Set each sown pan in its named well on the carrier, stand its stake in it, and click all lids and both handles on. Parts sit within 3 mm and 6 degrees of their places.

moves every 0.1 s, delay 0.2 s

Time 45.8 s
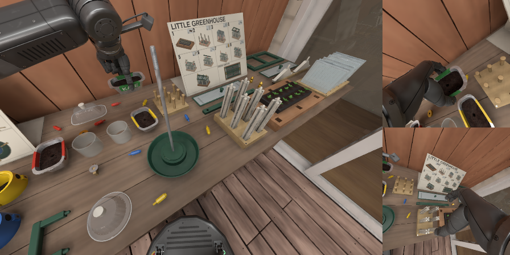C551 R533508324500600500496500600087t515496624i523598626m506598625r490540566l478539560e595503274 L443567355501600498553498415064t515493624i524413625m506416625r490457556l478458551e395533285

L501497497
hold
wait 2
B500501501
B497510506
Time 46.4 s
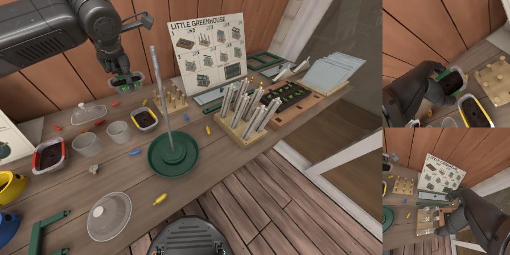C551 R533508324500600500496500600087t515496624i523598626m506598625r490540566l478539560e595503274 L443566355501600498553498415064t515493624i524413625m506416625r490457556l478458551e395532285

L499499499 B493524514
B488537522
B486544526
B488540524
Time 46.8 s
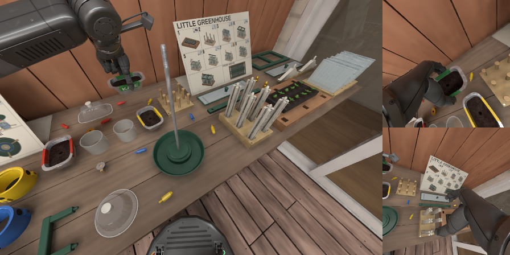C551 R533508324499600500496500600087t515496624i523598626m506598625r490540566l478539560e595503273 L442566354500600498553499415064t515493624i524413625m506416625r490457556l478458551e395532285

B492528516
hold
B500501501
B500499501
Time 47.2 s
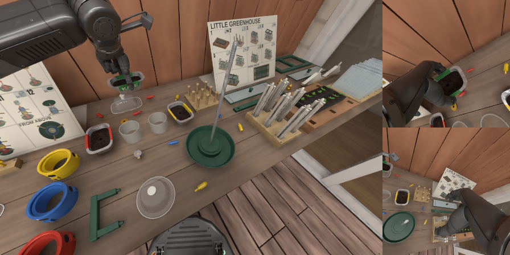C551 R533507324501600500496500600087t515496624i523598626m506598625r490540566l478539560e598503274 L444567355502600499553498415064t515493624i524413625m506416625r490457556l478458551e399533286

B499501502
B499504502
B499506503
B498506503
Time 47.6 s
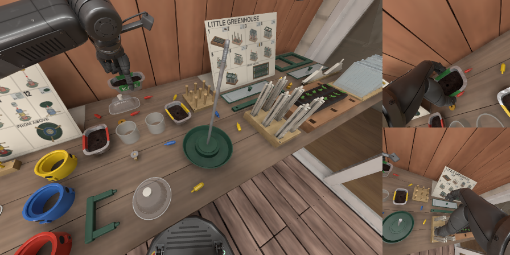C551 R533508324500600500496500600087t515496624i523598626m506598625r490540566l478539560e594503274 L443566355501600498553498415064t515493624i524413625m506416625r490457556l478458551e395532284

B498506504
B498507504
B498508505
B498509505
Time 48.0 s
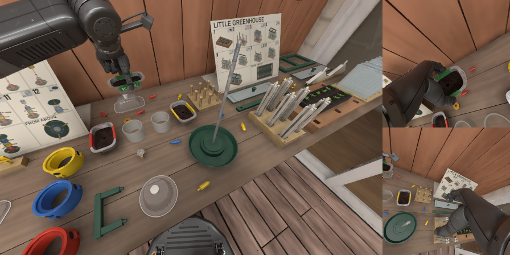C551 R533508324500600500496500600087t515496624i523598626m506598625r490540566l478539560e595503274 L443567355501600498553498415064t515493624i524413625m506416625r490457556l478458551e396532285

B497509505
B497510506
B497510506
B497510506
